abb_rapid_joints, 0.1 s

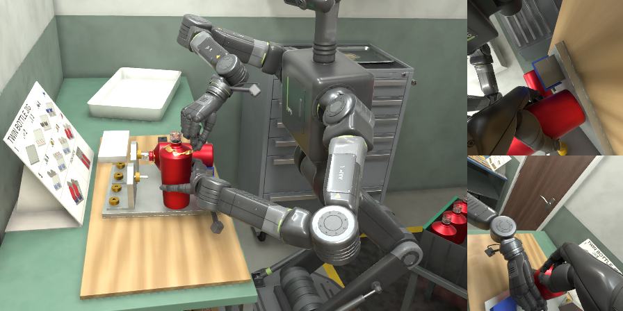R joints 111 14 -93 121 55 -70 83, 390 110 215, 17 13 -98, 80 56 21, 0, tips 15 40 124, 16 54 125, 6 44 71, -10 41 63, -21 40 56. L joints 46 58 -59 114 128 -32 -151, 444 81 97, 73 -62 -29, 66 75 3, 70, tips 14 0 125, 21 -85 126, 4 -84 126, -13 -84 122, -27 -99 105. Torso joints 249. Base. Camera 554 1194 762, -21 -86 -46, -98 21 5
T_ROB_R: MoveAbsJ [111.4,14.1,-93.3,121.0,55.0,-69.6,83.4], vmax, fine, tool0;
T_ROB_R: g_MoveTo 0.0;
T_ROB_R: Set_thumb [14.9,40.1,124.0];
T_ROB_R: Set_index [16.4,54.0,124.5];
T_ROB_R: Set_middle [6.2,43.7,70.7];
T_ROB_R: Set_ring [-9.6,40.6,62.6];
T_ROB_R: Set_little [-21.1,39.9,56.5];
T_ROB_L: MoveAbsJ [45.6,58.4,-59.1,114.1,128.4,-31.8,-150.8], vmax, fine, tool0;
T_ROB_L: g_MoveTo 69.9;
T_ROB_L: Set_thumb [13.9,0.5,124.6];
T_ROB_L: Set_index [21.0,-84.7,125.7];
T_ROB_L: Set_middle [4.0,-84.1,125.7];
T_ROB_L: Set_ring [-12.7,-84.3,122.0];
T_ROB_L: Set_little [-27.2,-99.5,104.9];
Set_torso [248.5];
Set_base [0.0,0.0,0.0];

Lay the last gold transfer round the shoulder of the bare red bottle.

T_ROB_R: MoveAbsJ [110.7,15.4,-94.3,122.2,53.0,-67.5,82.8], vmax, fine, tool0;
T_ROB_R: g_MoveTo 0.4;
T_ROB_R: Set_thumb [15.1,41.2,123.7];
T_ROB_R: Set_index [15.8,53.8,124.9];
T_ROB_R: Set_middle [6.2,43.6,71.0];
T_ROB_R: Set_ring [-9.6,40.6,62.5];
T_ROB_R: Set_little [-20.9,40.0,56.5];
T_ROB_L: MoveAbsJ [45.1,58.1,-59.3,113.6,128.4,-31.9,-151.3], vmax, fine, tool0;
T_ROB_L: g_MoveTo 55.1;
T_ROB_L: Set_thumb [12.6,-40.6,121.6];
T_ROB_L: Set_index [20.7,-62.6,123.3];
T_ROB_L: Set_middle [4.0,-70.2,123.2];
T_ROB_L: Set_ring [-11.5,-76.3,120.6];
T_ROB_L: Set_little [-27.5,-100.5,104.9];
Set_torso [252.6];
Set_base [0.0,-0.1,0.0];
